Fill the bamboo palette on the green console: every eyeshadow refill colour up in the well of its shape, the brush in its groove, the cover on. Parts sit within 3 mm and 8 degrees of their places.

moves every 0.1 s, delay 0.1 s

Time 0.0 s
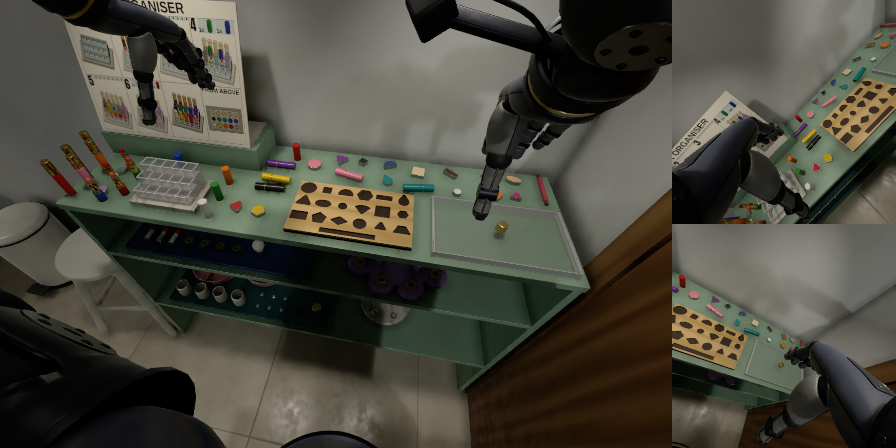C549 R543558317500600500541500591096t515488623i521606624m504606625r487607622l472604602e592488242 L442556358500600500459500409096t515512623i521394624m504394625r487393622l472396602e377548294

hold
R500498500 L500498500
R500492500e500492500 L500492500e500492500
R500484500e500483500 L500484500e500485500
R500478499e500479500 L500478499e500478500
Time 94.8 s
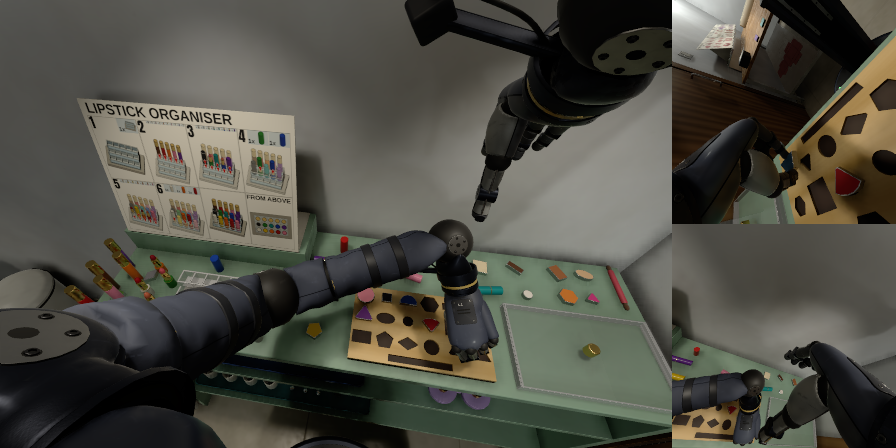C549 R543558317500600500541500591096t515488623i521606624m504606625r487607622l472604602e592488242 L563650301540592496510500599009t517471624i515438626m506456566r490458559l478459553e473615308

L517510498500504499500e517488503
L506506500e506494503
hold
hold
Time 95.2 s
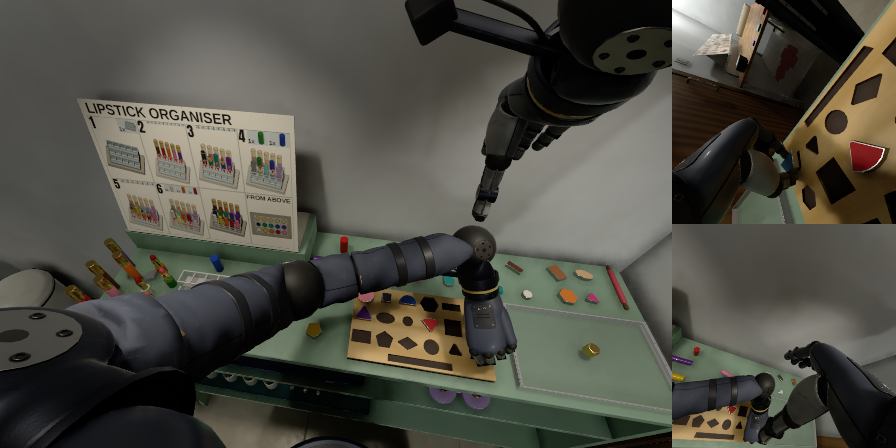C549 R543558317500600500541500591096t515488623i521606624m504606625r487607622l472604602e592488242 L570653300540591494516500599009t517471624i515438626m506456566r490458559l478459553e483609308

Lt499493498
hold
L500501500500502500500
L500502500500504501500e505494503
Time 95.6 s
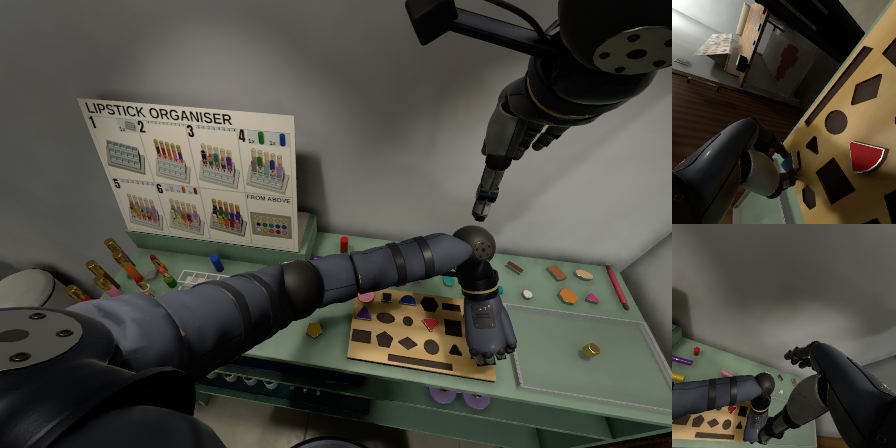C549 R543558317500600500541500591096t515488623i521606624m504606625r487607622l472604602e592488243 L570653300541591494516500599009t516471624i515438626m506456566r490458559l478459553e483609309

L501503499e503493505
L501503500500501500500e500495504
L500502500e499498502
hold
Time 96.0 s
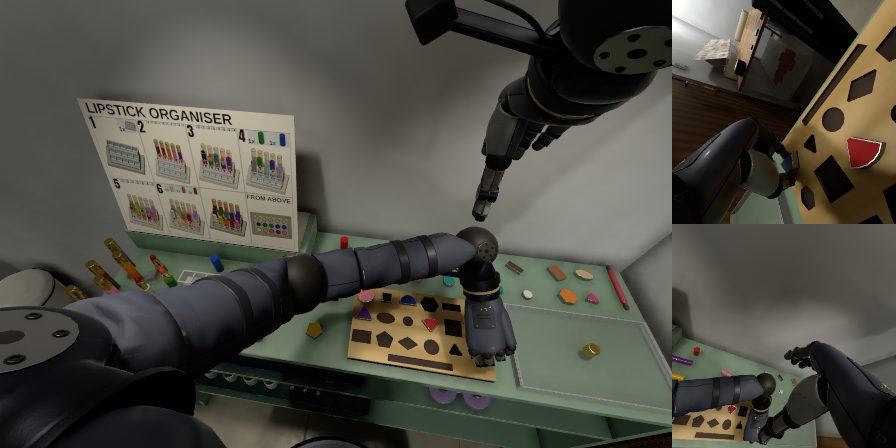C549 R543558317500600500541500591096t515488623i521606624m504606625r487607622l472604602e592488242 L570654300540591492519500598009t516471624i515438626m506456566r490458559l478459553e484607310

hold
Lt501494499i501505499
Lt500498500i500502500
Lt500501500i500499500e499497503
Lt500502500i500498500
Lt500503500i500497500
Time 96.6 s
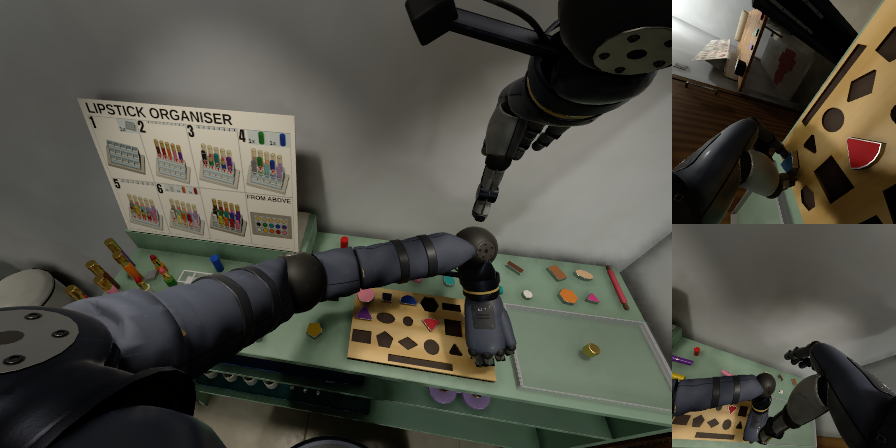C549 R543558317500600500541500591096t515488623i521606624m504606625r487607622l472604602e592488243 L570654300540591492519500598010t515472624i515438626m506456566r490458559l478459553e484606311

Lt500504500i500496500
Lt500504500
Lt500504500i499495500
hold
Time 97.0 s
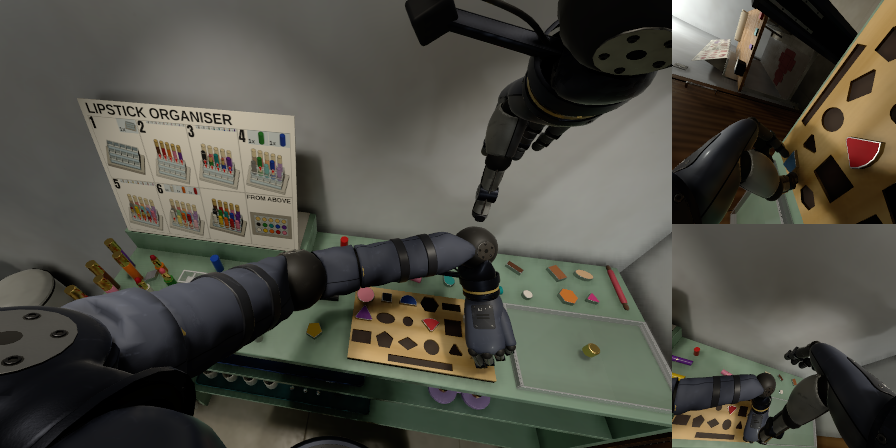C549 R543558317500600500541500591096t515488623i521606624m504606625r487607622l472604602e592488242 L570654300540591492519500598015t515475624i515435625m506456566r490458559l478459553e484606311

Lt501502500
L500500500i500498500
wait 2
Lt500498500m500500508r500501508l501502507
Lt500496499i500504499r500501507l501502506
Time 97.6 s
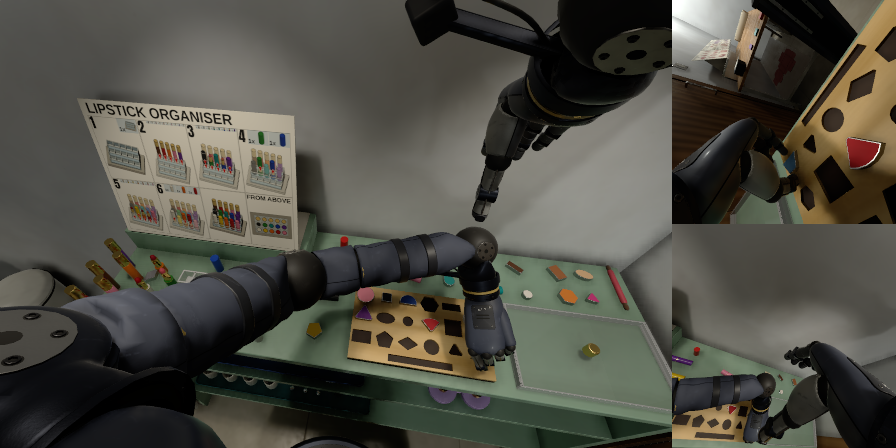C549 R543558317500600500541500591096t515488623i521606624m504606625r487607622l472604602e592488242 L570654300540591492519500598019t515477624i515431625m506456566r490458559l478459553e484606311

L499499500m500500504r500501503l501501503
L497493500500498500500i501505499m500500498r500500498l500500498
L492488501499496501500t500498500
L483488504498492501500t500501501i500497501m500500503r500500503l500501502
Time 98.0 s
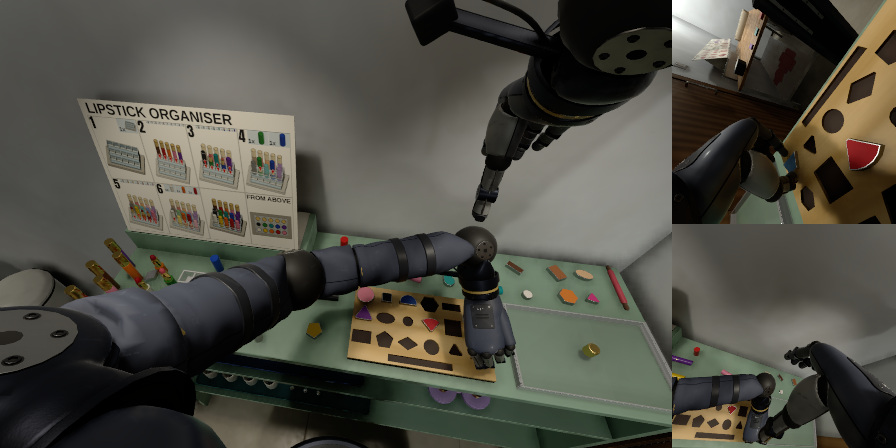C549 R543558317500600500541500591096t515488623i521606624m504606625r487607622l472604602e592488242 L570653300540592493518500598013t515474623i515435625m507456571r490460564l479460557e482606312

L485493504498493501500m500500502r500500502l500500502
Lm500500502r500500502l500500502
Lm500500502r500500501l500500501
hold
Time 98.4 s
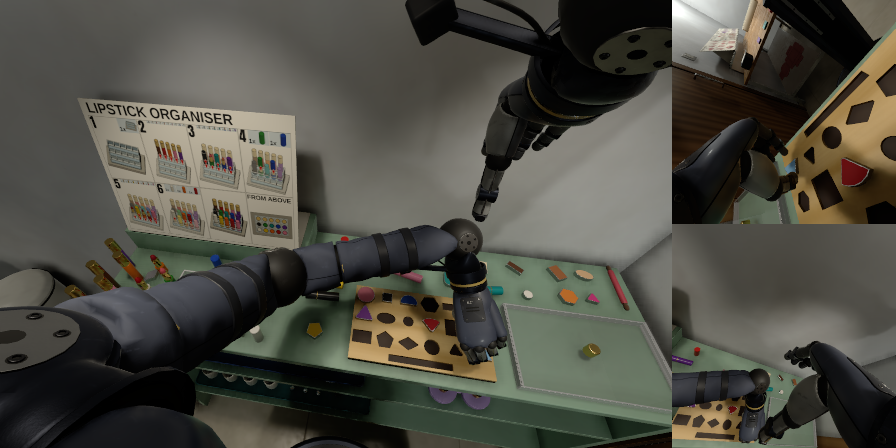C549 R543558317500600500541500591096t515488623i521606624m504606625r487607622l472604602e592488242 L565650302539592494510502599016t515475624i515432625m507457573r490460565l479461559e476608313

L499499500500499500500
L493498502500496500500
L485497504499492501500
L475496506497488502500
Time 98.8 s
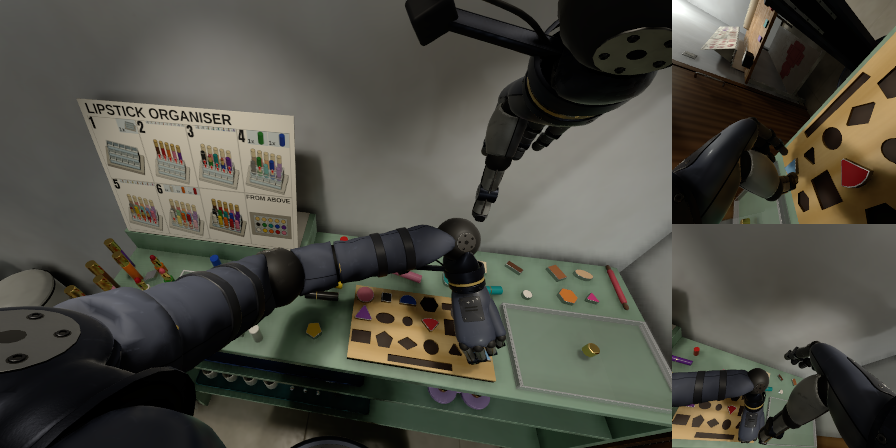C549 R543558317500600500541500591096t515488623i521606624m504606625r487607622l472604602e592488243 L563650302539592495507502600016t515475624i515432626m507457574r490460566l479461559e474608314

L468495507496484502500
L465496508496482502500
L464497508496483502500
L464498508496483502500
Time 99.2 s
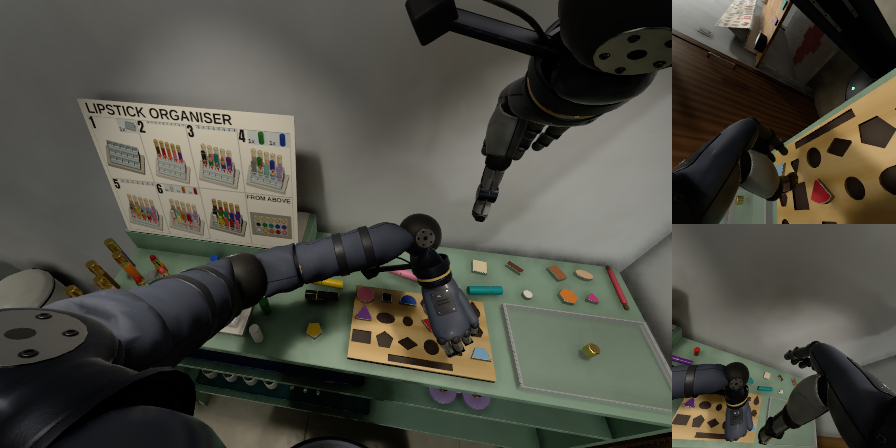C549 R543558317500600500541500591096t515488623i521606624m504606625r487607622l472604602e592488242 L551648305537593499484507599016t515475624i515432626m507457574r490460566l479461559e457613314

L465498508496482501500
L466498509496482501500
L465499509495483501500
L465500508495483500500
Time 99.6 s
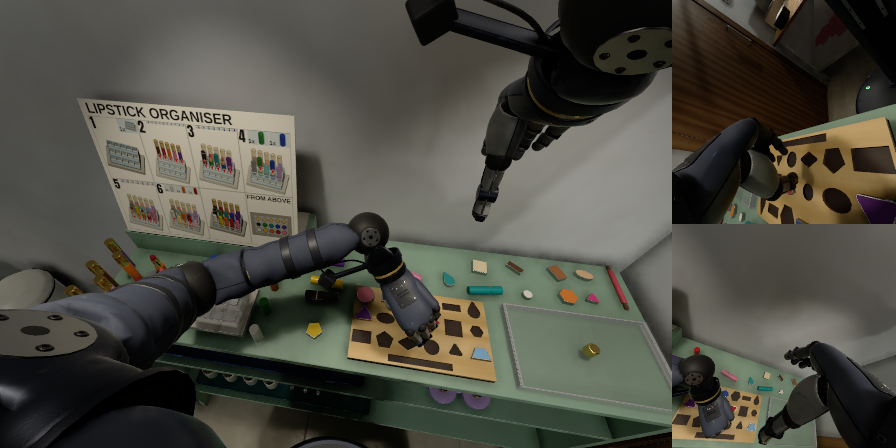C549 R543558317500600500541500591096t515488623i521606624m504606625r487607622l472604602e592488242 L535647309535594503458512590016t515475624i515432626m507457574r490460566l479461559e437614311

L465500508496483500500
L465500508496483500500
L465500508496483499500
L465500508496483499500
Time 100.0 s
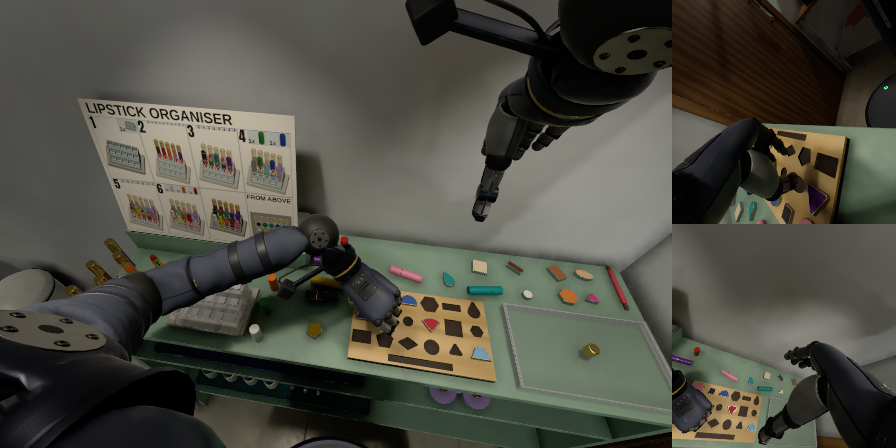C549 R543558317500600500541500591096t515488623i521606624m504606625r487607622l472604602e592488242 L519647313534594506436518575016t515475624i515432626m507457574r490460566l479461559e417612304

L466501509496483499500
L468502508496484499500
L472502506497486499500
L480501505498490499500
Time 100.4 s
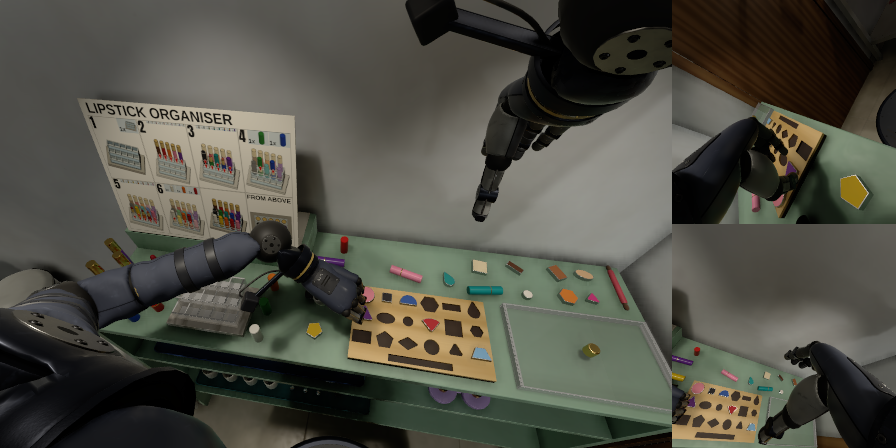C549 R543558317500600500541500591096t515488623i521606624m504606625r487607622l472604602e592488242 L504647316533594509420523555016t515475624i515432626m507457574r490460566l479461559e399605295

L488501503499494499500
L495501501
hold
hold
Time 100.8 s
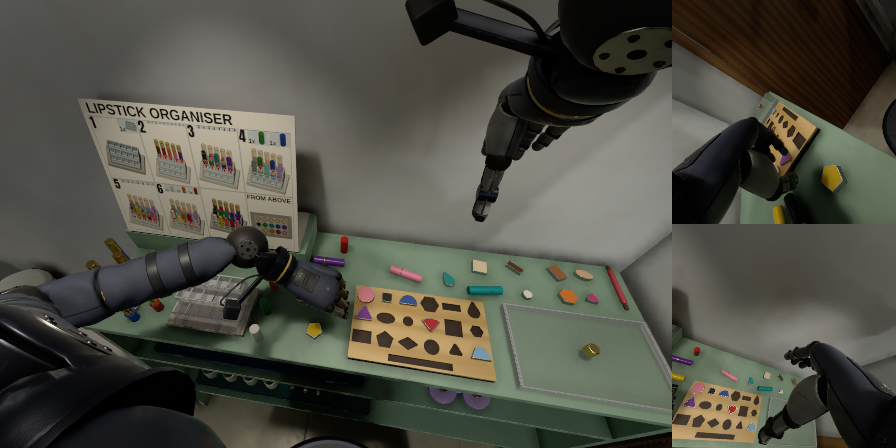C549 R543558317500600500541500591096t515488623i521606624m504606625r487607622l472604602e592488242 L498647318534594510415526546016t515475624i515432626m507457574r490460566l479461559e393601292

Li500498500
L500500500t500510502i499488500m499499503r500500502
Lt499527501i499468497m498483529r499498517l501501510
Lt498547492i502450487m496446541r495470545l498489534
Lt500546485i505453482m497423529r496427542l493451544
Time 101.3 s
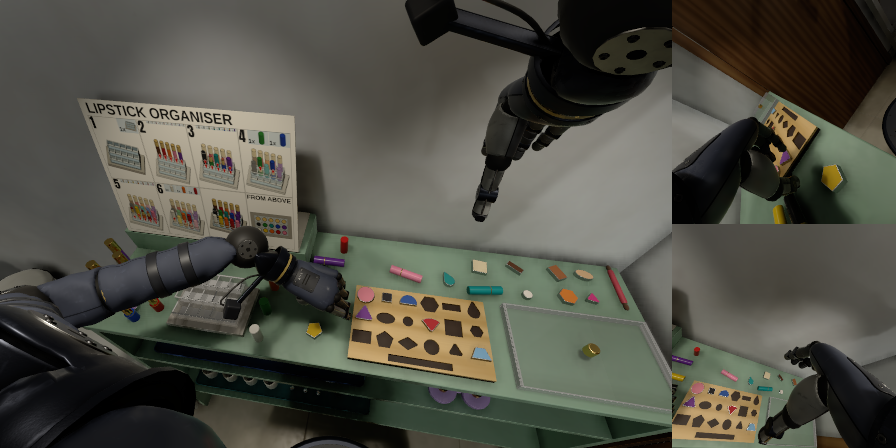C549 R543558317500600500541500591096t515488623i521606624m504606625r487607622l472604602e592488242 L498647318534594510415525546033t515485626i515419626m506455582r490460570l479462561e393601292

Lt502536481i503471485m499428505r496414520l490416515
L500500500t500518487i504488493m501459492r500438495l492428494
Lt500507493i503495497r502474490l498463482
Lt500503497r502492495l501491492
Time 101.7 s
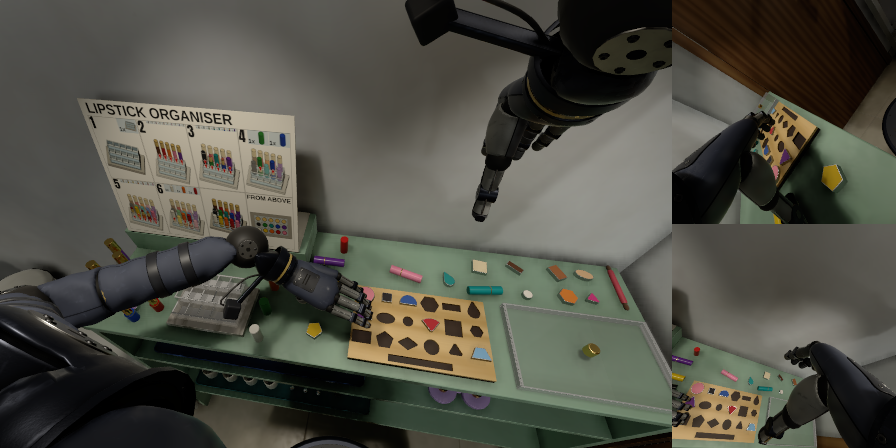C549 R543558317500600500541500591096t515488623i521606624m504606625r487607622l472604602e592488242 L498647318534594510415525546096t515534609i519373609m503373610r486378610l470387595e393601292

Lr501496498l500494493
Lt500501499l500496495e502506495
Ll499497497e505513490
Le506513490
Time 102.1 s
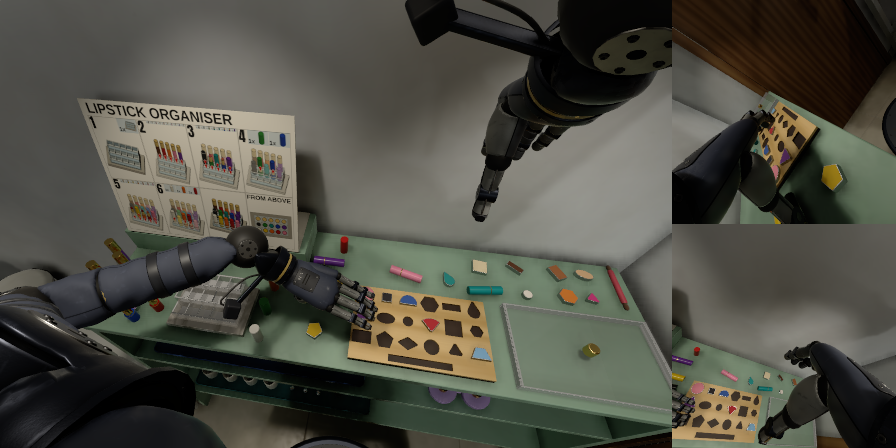C549 R543558317500600500541500591096t515488623i521606624m504606625r487607622l472604602e592488242 L498647318534594510415525546096t515536606i521370607m504370609r487369605l470376584e393602291

hold
hold
hold
L496492501499498500500
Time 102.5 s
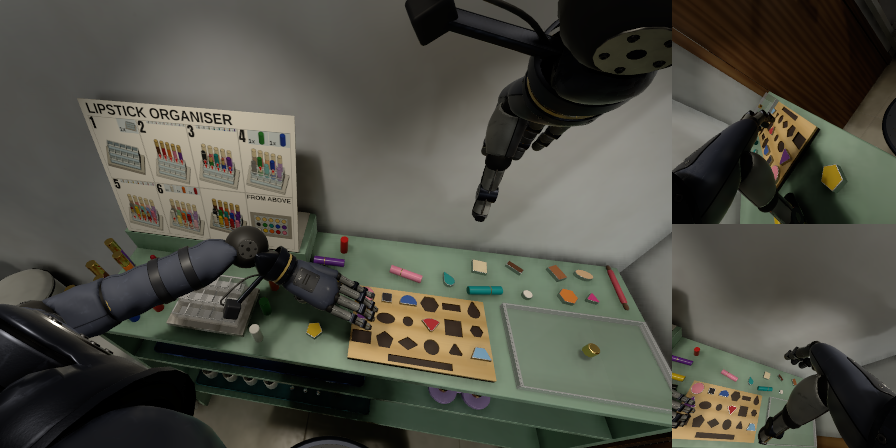C549 R543558317500600500541500591096t515488623i521606624m504606625r487607622l472604602e592488242 L498647318534594510415525546096t515536606i521370607m504370609r487369605l469376585e394605288

L491484502499495500500
L482481504498491499500
L473481505497487498500
L467483507497485497500
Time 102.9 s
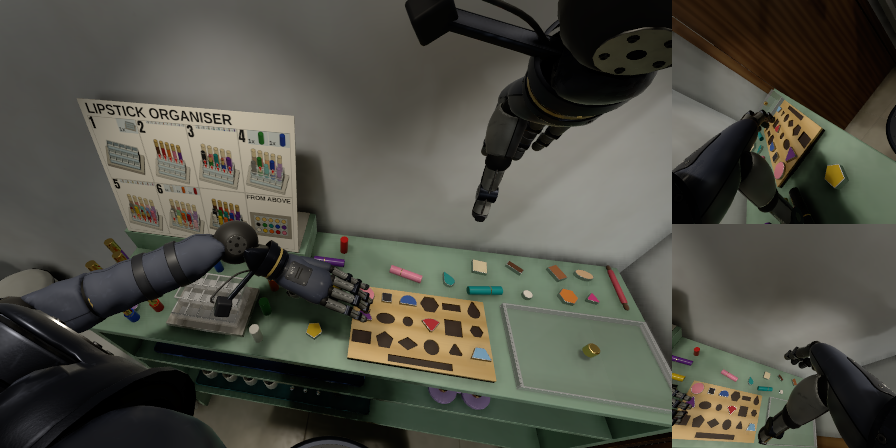C549 R543558317500600500541500591096t515488623i521606624m504606625r487607622l472604602e592488242 L494642319533594511412527539096t515536606i521370607m504370609r487369605l469376585e389600287

L466487508497484497500e471463478
L466490508497483497500e477470473
L466492508497483497500e483482465
L467493508498484497500
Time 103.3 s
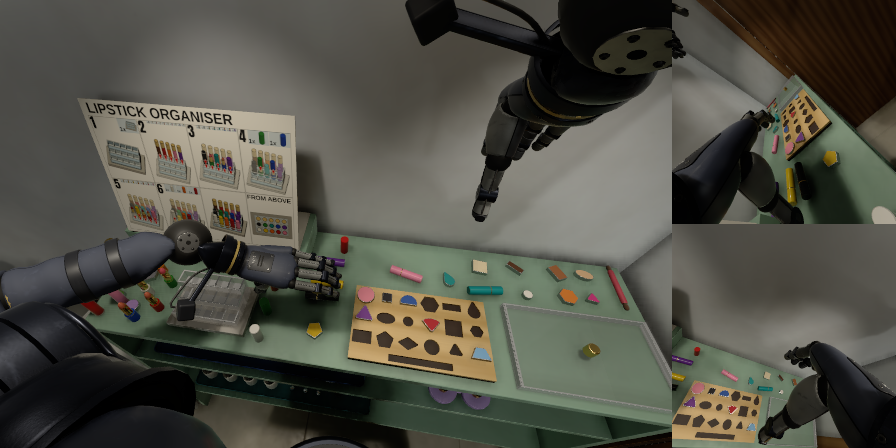C549 R543558317500600500541500591096t515488623i521606624m504606625r487607622l472604602e592488242 L479635323535593515407533515096t515536606i521370607m504370608r487369605l469376585e377584277

L466495508498484498500
L465496508498483497500
L464497509498483497500e504513452
L464498508499483497500e512521452
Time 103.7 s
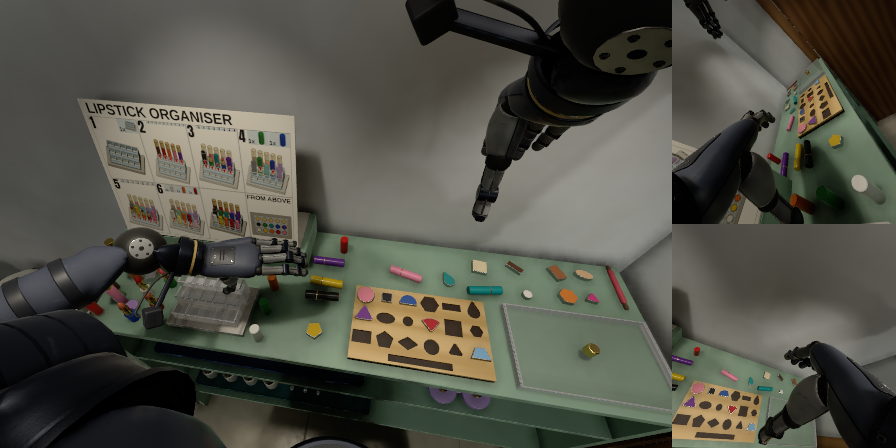C549 R543558317500600500541500591096t515488623i521606624m504606625r487607622l472604602e592488242 L464632326535591521408538491096t515536606i521370607m504370608r487369605l469376585e374585258

L465499508499483497500e518526455
L465500508499483497500e520523461
L465500508499483496500e521521467
L465500508500483496500e519515472
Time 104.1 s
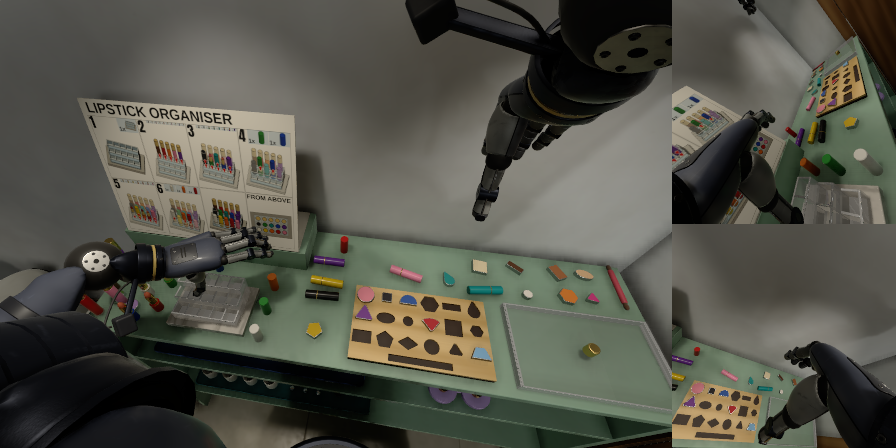C549 R543558317500600500541500591096t515488623i521606624m504606625r487607622l472604602e592488242 L448632330534590528416542467096t515536606i521370607m504370608r487369605l469376585e381595238

L466500508500483496500
L466500508500483496500
L466501508500484496500
L466501508501484497500
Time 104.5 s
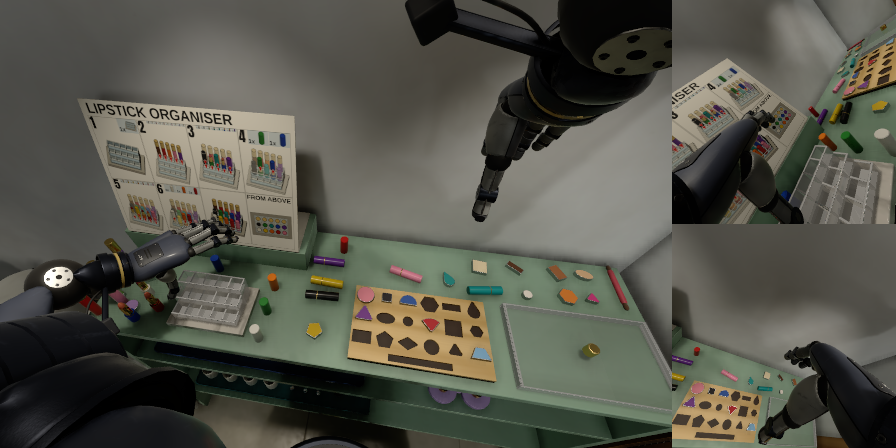C549 R543558317500600500541500591096t515488623i521606624m504606625r487607622l472604602e592488242 L433632334532588536430547446096t515536606i521370607m504370608r487369605l469376585e388600228

L466500508501483497500
L466500508501483496500
L467500507502484497500e507503492
L469500507502485497500e506502493
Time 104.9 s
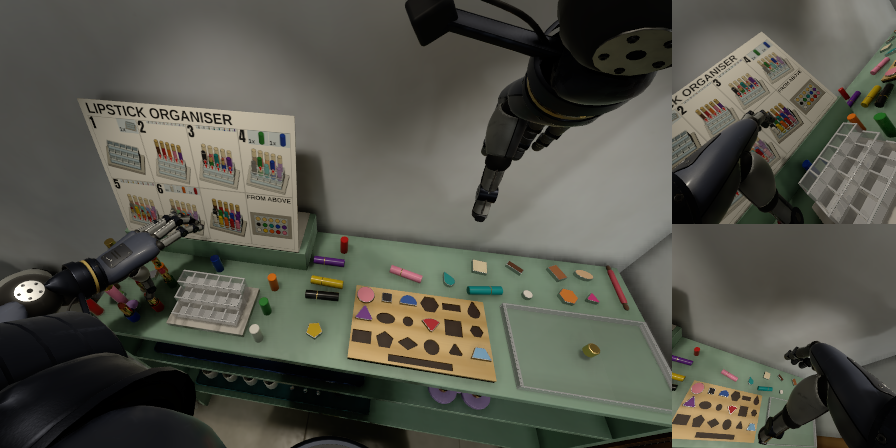C549 R543558317500600500541500591096t515488623i521606624m504606625r487607622l472604602e592488242 L417632338526586545449552431096t515536606i521370607m504370608r487369605l469376585e393602223

L471501507502486497500e506503495
L471503507502486498500
L471505507503485498500
L474508506503487498500
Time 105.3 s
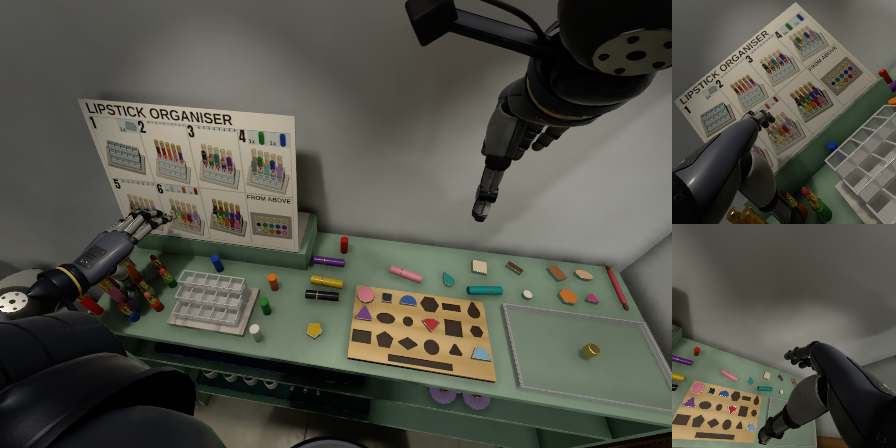C549 R543558317500600500541500591096t515488623i521606624m504606625r487607622l472604602e592488242 L404632341519583552467556424096t515536606i521370607m504370608r487369605l469376585e395604220

L478512505502489498500
L480518505501490499500
L482524504501491499500
L488523502501494500500
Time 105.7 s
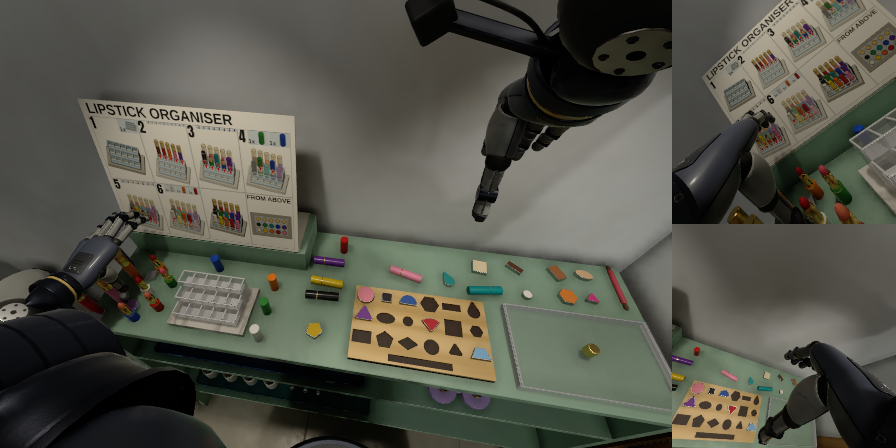C549 R543558317500600500541500591096t515488623i521606624m504606625r487607622l472604602e592488243 L393638344512581558483559421096t515536606i521370607m504370608r487369605l469376585e400609221

L495518501501497500500
L499510500
hold
L500500500
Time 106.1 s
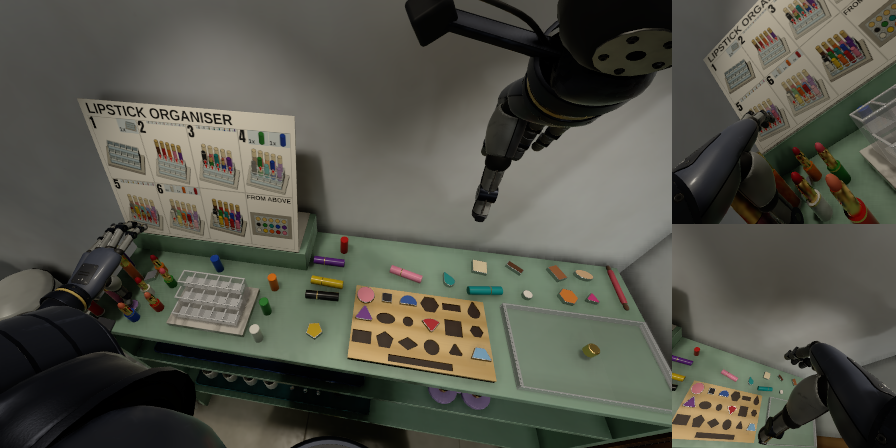C549 R543558317500600500541500591096t515488623i521606624m504606625r487607622l472604602e592488242 L389645344509580560488560421096t515536606i521370607m504370608r487369605l469376585e405614223

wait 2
L499501501
L498503501
L498504500
L499505500
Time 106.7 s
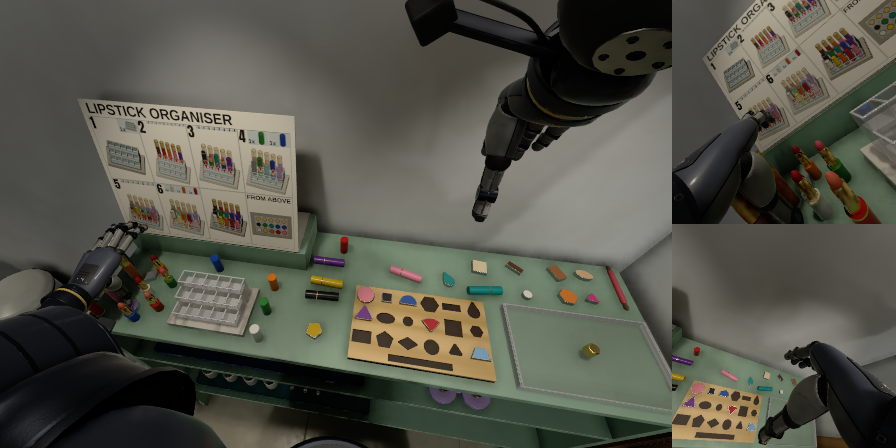C549 R543558317500600500541500591096t515488623i521606624m504606625r487607622l472604602e592488242 L389646345509580559488560421096t515536606i521370607m504370608r487369605l469376585e405615224

L500505500
L500504500
L500505500
L500500500
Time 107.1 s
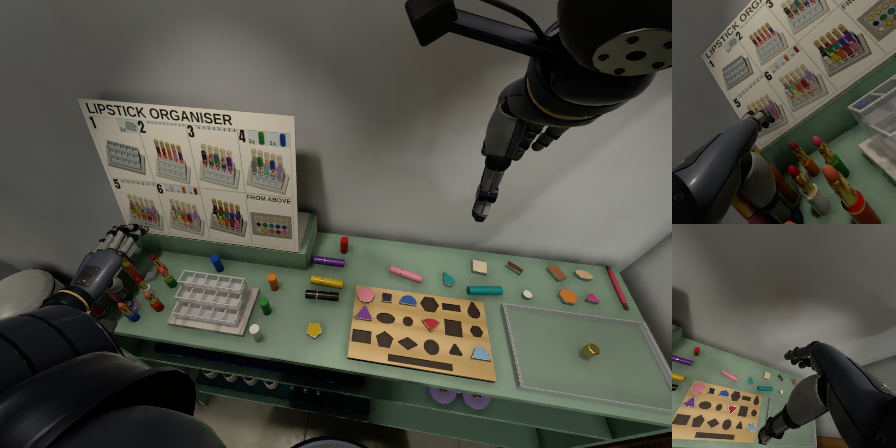C549 R543558317500600500541500591096t515488623i521606624m504606625r487607622l472604602e592488243 L389648345509580559488560421096t515536606i521370607m504370608r487369605l469376585e406616224

hold
Lt501500500
hold
hold
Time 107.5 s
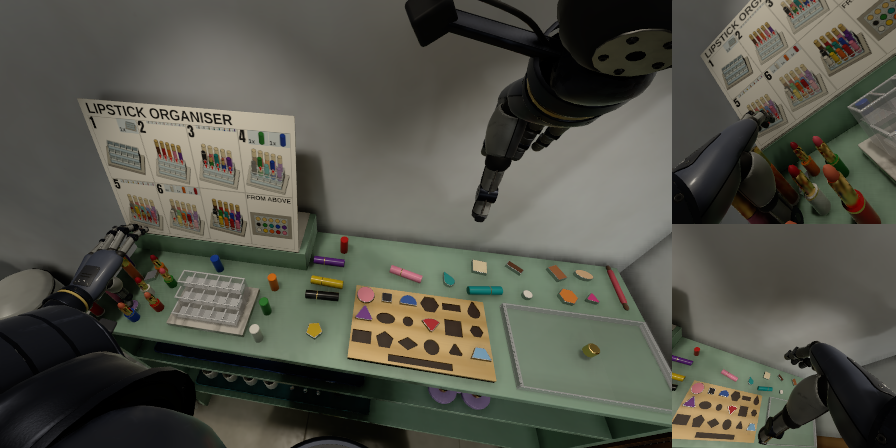C549 R543558317500600500541500591096t515488623i521606624m504606625r487607622l472604602e592488242 L389648345509580559488560421096t515537606i521370607m504370608r487369605l469376585e406615224

hold
hold
L500501500501500500500
L497501496
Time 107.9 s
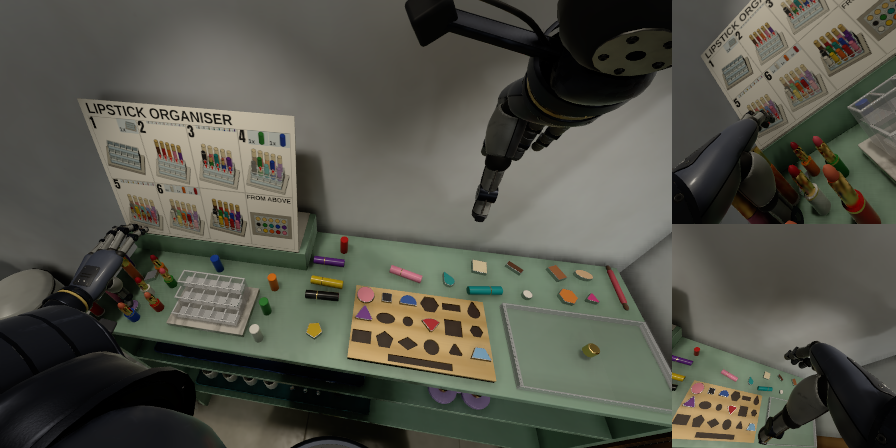C549 R543558317500600500541500591096t515488623i521606624m504606625r487607622l472604602e592488243 L389648345509580559488560421096t515536606i521370607m504370608r487369605l469376585e406615224

L493501492t500500501
L492501489
L493501487
L496502487
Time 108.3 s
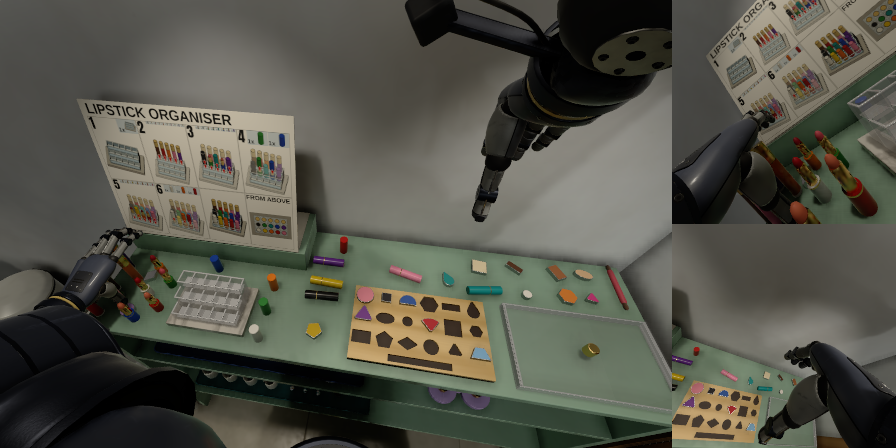C549 R543558317500600500541500591096t515488623i521606624m504606625r487607622l472604602e592488243 L386648341509580559488560421096t516535608i521370607m504370608r487369605l469376585e407616223

L499502487501500500500t498502498
L500502487
L501502489t498503497
L500502493
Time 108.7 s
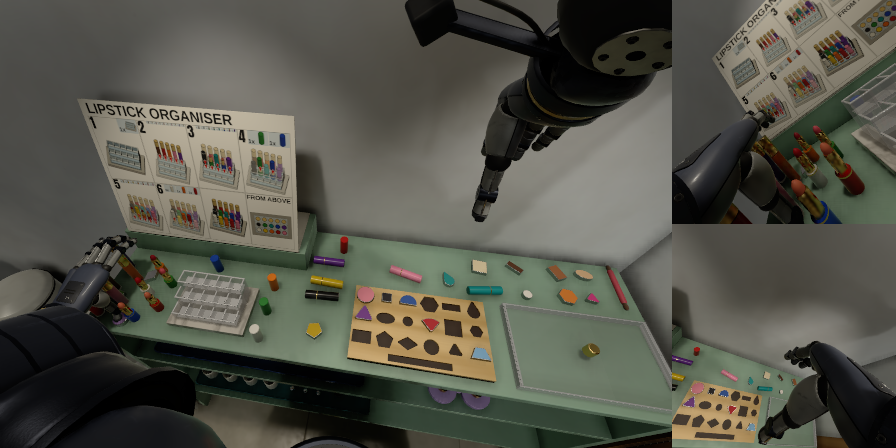C549 R543558317500600500541500591096t515488623i521606624m504606625r487607622l472604602e592488243 L386648336509580560488560421096t514535607i521370607m504370608r487369605l469376585e410615219

Lt499503498
Lt500503498
Lt500503498
L500501500t502503497
L500499500
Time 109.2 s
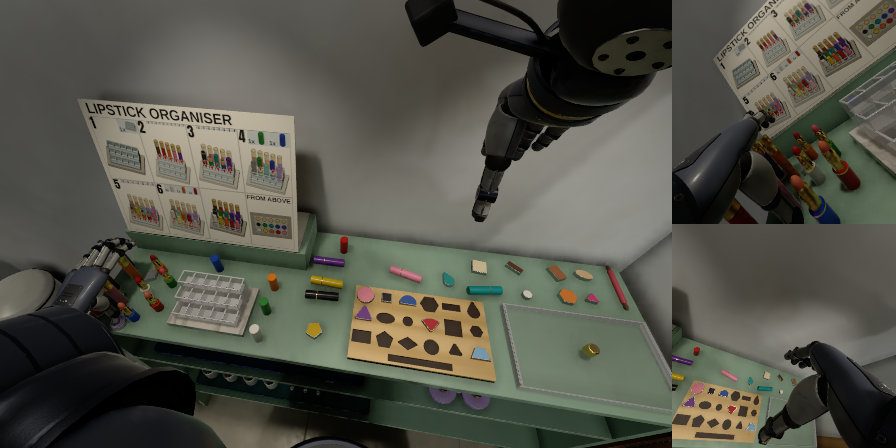C549 R543558317500600500541500591096t515488623i521606624m504606625r487607622l472604602e592488243 L386648335509580560488560421096t513536607i521370607m504370608r487369605l469376584e411615218

L500497500t503503497
L500494500t500501498
L501492500t500500499
L501494500t499499501
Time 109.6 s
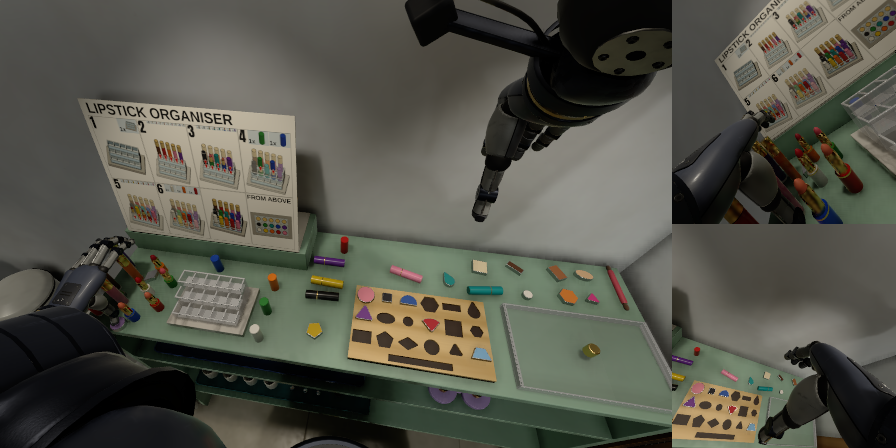C549 R543558317500600500541500591096t515488623i521606624m504606625r487607622l472604602e592488242 L386646335509580560488561421096t515538605i521370607m504370608r487369605l469376584e411615217

Lt500499501
hold
hold
L499494497498498500500
L499488493496496499500
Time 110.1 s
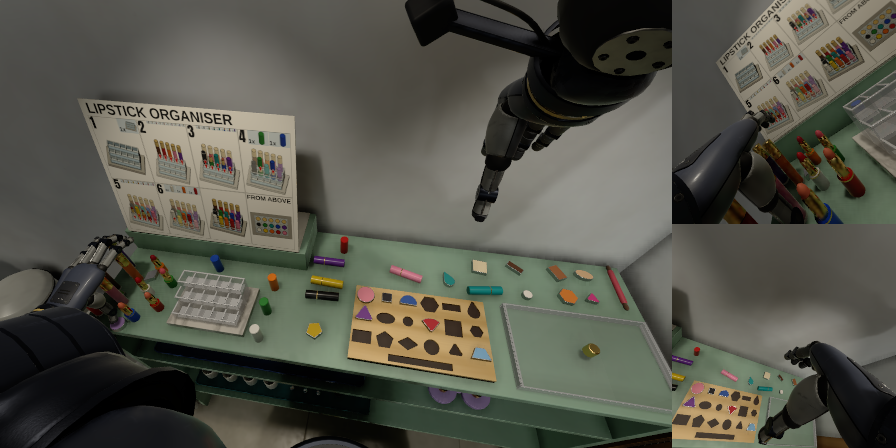C549 R543558317500600500541500591096t515488623i521606624m504606625r487607622l472604602e592488242 L386645335509579560488561421096t515537606i521370607m504370608r487369605l469376584e411614217

L499487487493494499500
L498488483491492498500e482466478
L497490481490490497500e489471480
L497491480489489496500e501484483
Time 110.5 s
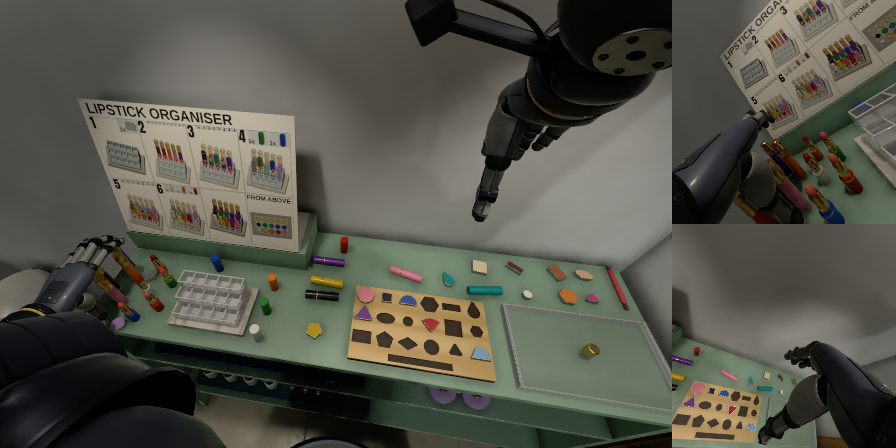C549 R543558317500600500541500591096t515488623i521606624m504606625r487607622l472604602e592488243 L385640329505585552496552415096t515537606i521370607m504370608r487369605l469376584e404603209

L497493480489488496500e511497487
L497495479489488495500e514502490
L496496479489488494500
L495497479489487494500
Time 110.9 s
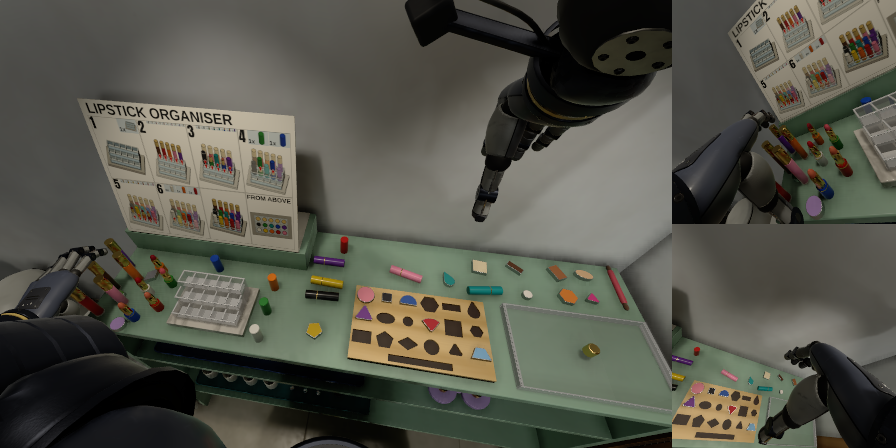C549 R543558317500600500541500591096t515488623i521606624m504606625r487607622l472604602e592488242 L384637320503592538515537408096t515537606i521370607m504370608r487369605l469376584e407600203

L495498479490487494500
L496499480491488493500
L496499481492489493500
L496499483492490493500e508505498
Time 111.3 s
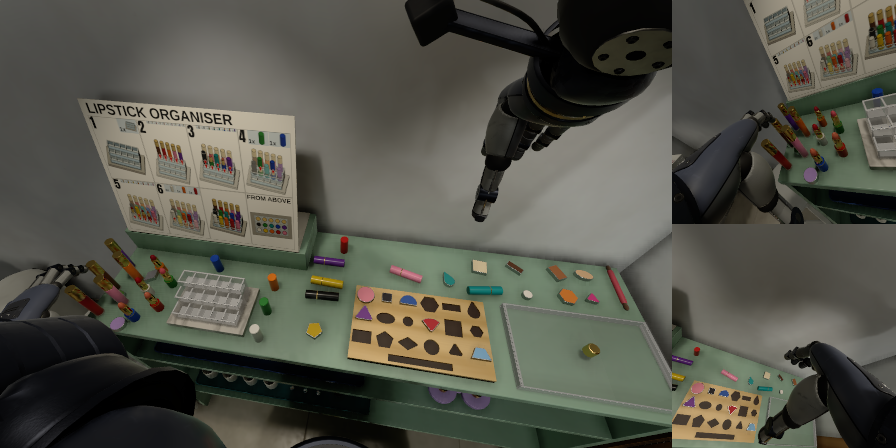C549 R543558317500600500541500591096t515488623i521606624m504606625r487607622l472604602e592488243 L382636310507597525535521409096t515537606i521370607m504370608r487369605l469376584e411600200

L497500485493491494500e511511502
L498502488495492495500e508508501
L498508488495492494500e505503499
L498516488495493494500
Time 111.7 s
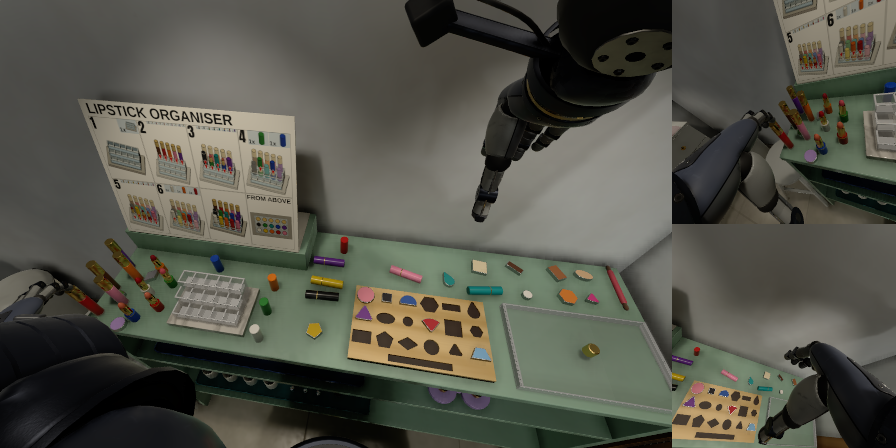C549 R543558317500600500541500591096t515488623i521606624m504606625r487607622l472604602e592488242 L381637303513598517550508414096t515537606i521370607m504370608r487369605l469376584e415602200

L498526491497495496500
L499533495499497498500
L499530498
L500521499499500500500
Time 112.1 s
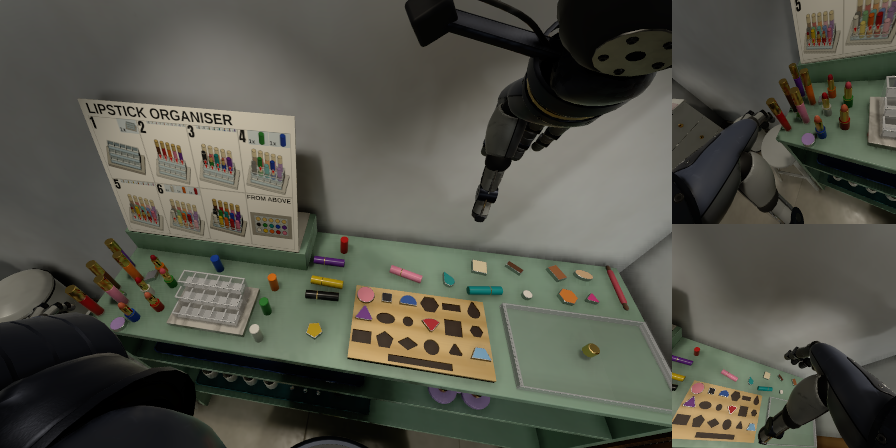C549 R543558317500600500541500591096t515488623i521606624m504606625r487607622l472604602e592488243 L380647299518597514557501418096t515537606i521370607m504370608r487369605l469376584e419605200

L500511499
hold
hold
hold
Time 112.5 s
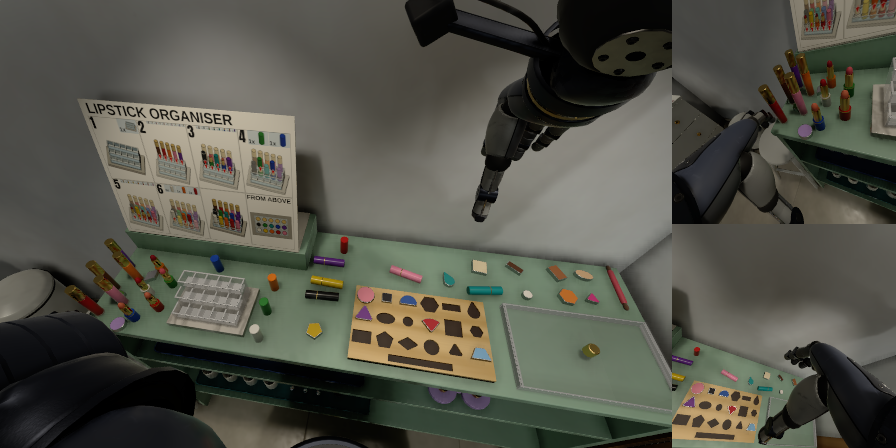C549 R543558317500600500541500591096t515488623i521606624m504606625r487607622l472604602e592488243 L380653299518597513557500418096t515537606i521370607m504370608r487369605l469376584e420607201

Lt500499501i499501501m500501500
Lt500495505i498505505m500519506r500509505l500501501
Lt501488510i496512510m500558501r500546510l502520516
Lt496482513i495518513m501578478r501581488l506561517
Lt500483511i496516510m502563462r502576465l509580488
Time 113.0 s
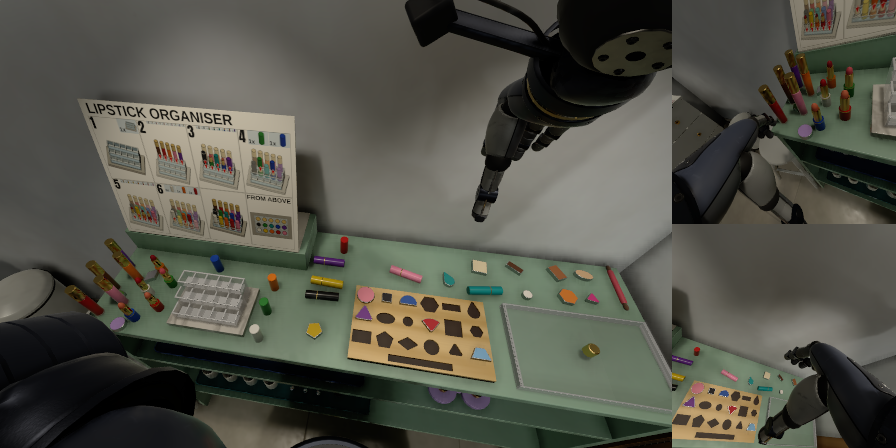C549 R543558317500600500541500591096t515488623i521606624m504606625r487607622l472604602e592488242 L380653299518598513557500418096t515529613i518377614m504409614r487398614l471387595e420607201

Lt501487508i498513507r504544456l507562460
Lt503493504l505527461
Lt504497502i500505502m501502494l501504482
Lt500499501m500501497
